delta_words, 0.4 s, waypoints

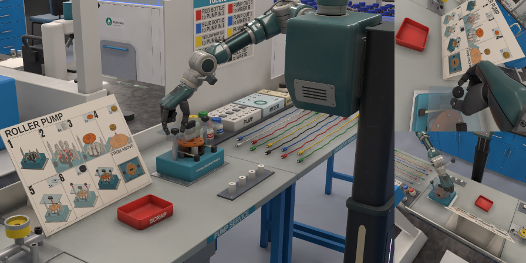R -71 606 1726, 1 100 0, -91 1 -41, 19, tips 15 23 124, 15 70 125, 7 44 71, -10 40 65, -22 39 57. Base. Camera 768, 0 33 94, 100 0 0

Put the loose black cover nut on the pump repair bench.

R right 0 cw 30 close 1t500500500i500499500m500500503r500500501l500500502 B500500500
